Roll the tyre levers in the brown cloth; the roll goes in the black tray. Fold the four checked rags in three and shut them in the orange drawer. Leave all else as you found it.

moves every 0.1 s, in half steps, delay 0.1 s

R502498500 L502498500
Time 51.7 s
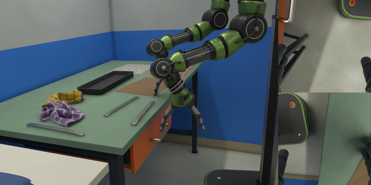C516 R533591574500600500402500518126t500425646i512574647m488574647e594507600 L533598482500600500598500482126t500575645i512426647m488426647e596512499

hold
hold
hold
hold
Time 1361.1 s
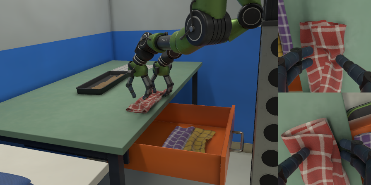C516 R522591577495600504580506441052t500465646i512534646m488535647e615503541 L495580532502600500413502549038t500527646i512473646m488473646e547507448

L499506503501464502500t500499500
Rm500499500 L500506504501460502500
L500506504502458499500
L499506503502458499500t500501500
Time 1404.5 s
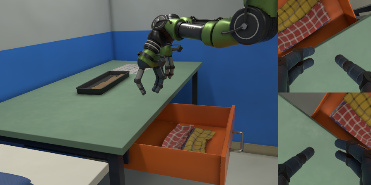C516 R524564559499600500532501405036t500473645i512526647m488526647e619506535 L503564498499600501415499447036t500527645i512474647m488474647e577506440

R430462550499534498500 L429462549499460498500
R437466546499530498500 L438466543499464498500
R446472537499526498500 L447470535499470498500
R461478527500518500500 L462478524500480500500
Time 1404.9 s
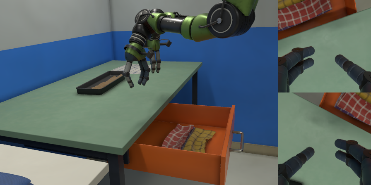C516 R513558567500600499513499401036t500473645i512526647m488526647e602504537 L492558506500600500429500430036t500527645i512474647m488474647e565502453

R476484516502512499500 L476484516500486500500
R489490509 L489490509
hold
R500498500500502500500
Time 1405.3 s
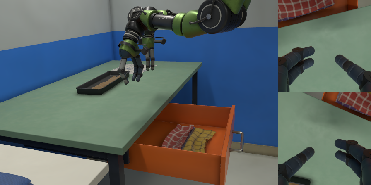C516 R508556570500600500507500400036t500473645i512526647m488526647e595501539 L488556509500600500435500424036t500527645i512474647m488474647e559499459

hold
hold
R502498499
B500498500
B502493500
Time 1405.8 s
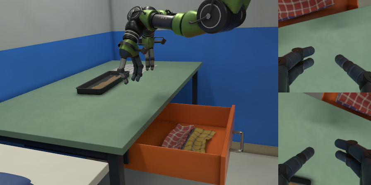C516 R508556571500600500506500400036t500473645i512526647m488526647e594501539 L487555509500600500435500424036t500527645i512474647m488474647e559499459

B504485499
B506477498
B508469498
B510461498
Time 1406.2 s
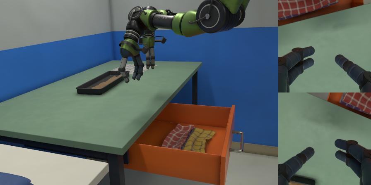C516 R509556577501600500506500400036t500473645i512526647m488526647e595501545 L488555516500600501435501424036t500527645i512474647m488474647e559499465

B511454497
B513449497
B514444496
B515440496
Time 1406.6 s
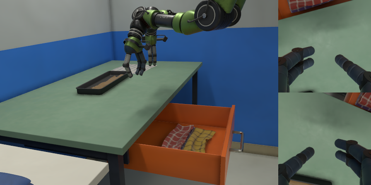C516 R513556599500600500505500400036t500473645i512526647m488526647e599501564 L492555538500600500434500425036t500527645i512474647m488474647e562499485

B516436496
B517434496
B517432496
B518432496
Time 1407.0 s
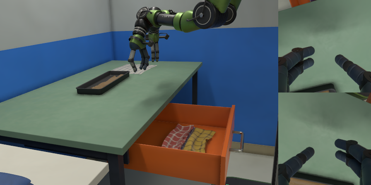C516 R519556629500600500504500400036t500473645i512526647m488526647e604501592 L496555567500600500433500426036t500527645i512474647m488474647e566499512

B518432496
B517434495
B516436496
B515440496
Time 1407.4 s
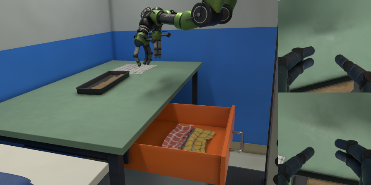C516 R525556660500600499502499400036t500473645i512526647m488526647e609501621 L502555599500600500432500427036t500527645i512474647m488474647e570499543

B514444496
B513449496
B511455497
B510462498
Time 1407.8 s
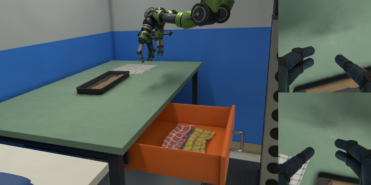C516 R530556685500600499501499400036t500473645i512526647m488526647e614501646 L507555624500600500431500427036t500527645i512474647m488474647e575499568

B508469499
B506477499
B504485499
B502493499
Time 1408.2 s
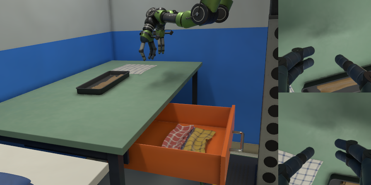C516 R533556697500600499501499400036t500473645i512526647m488526647e617501660 L509555637500600500431500428036t500527645i512474647m488474647e577499582

B503497500
B508496499
B516492498
B523487498
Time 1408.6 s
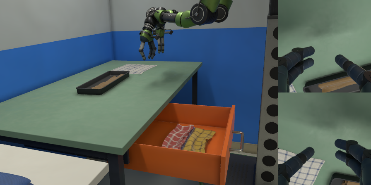C516 R532555699500600500501500400036t500473645i512526647m488526647e617501663 L508555639500600500431500428036t500527645i512474647m488474647e577499585

B530483497
B536479497
B542476496
B546474496
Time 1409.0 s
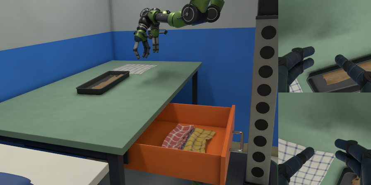C516 R523556714500600500500500400036t500473645i512526647m488526647e609501675 L499555653500600500430500428036t500527645i512474647m488474647e568499597

B550472495
B553471495
B555469494
B556468494
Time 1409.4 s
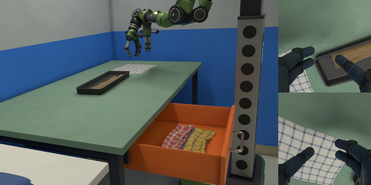C516 R511556735500600500498500400036t500473645i512526647m488526647e596501695 L486555675500600500429500429036t500527645i512474647m488474647e555499618

B557468495
B556469495
B554470494
B551471495
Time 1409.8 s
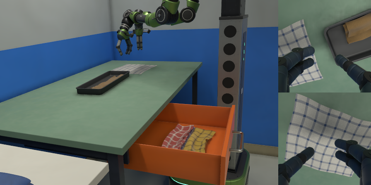C516 R496556763500600499496499400036t500473645i512526647m488526647e579501723 L469556704500600500428500431036t500527645i512474647m488474647e536499647

B548473496
B544475496
B539478496
B533482496
